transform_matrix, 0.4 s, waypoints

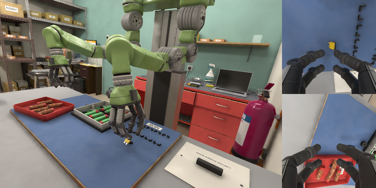R 516 -281 111, 0 23 -97, -40 89 21, 32, tips 19 -24 146, 18 24 147, -18 24 146, -18 -24 146. L 566 237 67, 2 26 -97, -99 13 2, 18, tips 19 17 146, 18 -17 146, -18 -17 147, -18 17 147. Base. Camera 878 488 314, -78 -55 -28, -59 80 9
right matrix: -0.914 -0.405 -0.001 0.516 -0.394 0.890 0.227 -0.281 -0.091 0.208 -0.974 0.111; gripper: 0.032; thumb: 0.019 -0.024 0.146; index: 0.018 0.024 0.147; middle: -0.018 0.024 0.146; ring: -0.018 -0.024 0.146
left matrix: -0.134 -0.991 0.017 0.566 -0.957 0.133 0.259 0.237 -0.258 0.019 -0.966 0.067; gripper: 0.018; thumb: 0.019 0.017 0.146; index: 0.018 -0.017 0.146; middle: -0.018 -0.017 0.147; ring: -0.018 0.017 0.147
base: 0.000 0.000 0.000

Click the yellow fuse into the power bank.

right matrix: -0.914 -0.405 -0.001 0.517 -0.394 0.890 0.227 -0.281 -0.091 0.208 -0.974 0.110
left matrix: -0.088 -0.982 -0.165 0.560 -0.963 0.041 0.268 0.240 -0.256 0.182 -0.949 0.049; gripper: 0.000; thumb: 0.019 0.010 0.144; index: 0.018 -0.007 0.142; middle: -0.018 -0.007 0.142; ring: -0.018 0.007 0.142
base: 0.000 0.000 0.001
